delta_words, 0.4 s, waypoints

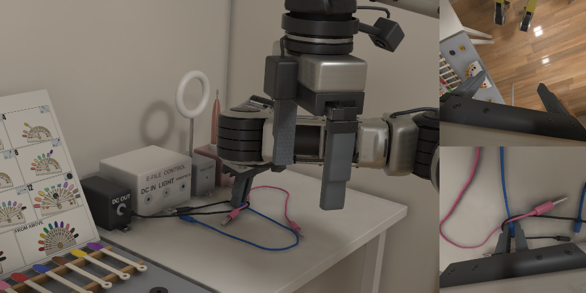R 67 540 1307, -15 98 12, -63 0 -77, 10. L 94 216 602, 0 100 0, 28 0 -96, 110. Base. Camera 555, 1 31 95, 100 -5 0

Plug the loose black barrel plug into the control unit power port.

R right 35 near 24 tipaway 0 close 10 L right 0 B500500500
